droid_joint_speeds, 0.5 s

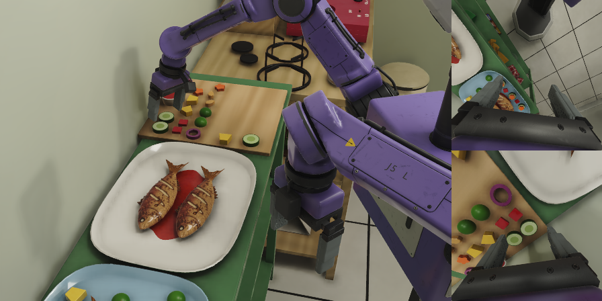R joints 151 24 -27 86 10 -53 35, 510 -558 79, 19 -9 -98, 80 58 11, 82. L joints 155 41 62 111 -3 -114 119, 370 140 266, 0 0 -100, -37 93 0, 94. Torso joints 769. Base. Camera 589 638 844, -16 -78 -61, -98 21 0

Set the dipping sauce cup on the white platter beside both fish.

[0.03, 0.55, 0.02, -0.48, -0.30, -0.09, -0.96, 0.13, 0.00, 0.00, 0.00, 0.00, 0.00, 0.00, 0.00, 0.00, 0.000, 0.000, 0.000, 0.000]
